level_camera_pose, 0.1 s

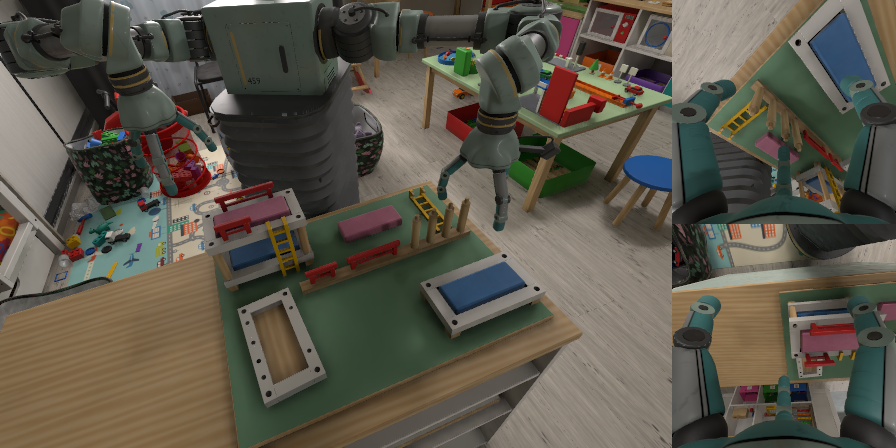R -352 343 559, 0 100 0, 97 0 -25, 142, tips 0 -82 147, 71 41 147, -71 41 147. L 235 447 507, 1 100 -5, 15 -5 -99, 123, tips 0 75 147, 57 -33 147, -58 -34 147. Base. Camera 611, -7 69 72, 100 10 0
R412586390500600500597500475142t500500500i500500500m500500500 L559612377501600495515495401123t500500500i500500500m500500500 B500500500

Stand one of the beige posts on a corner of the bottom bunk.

L558624388500600500509500400103t500490500i490506500m509506500
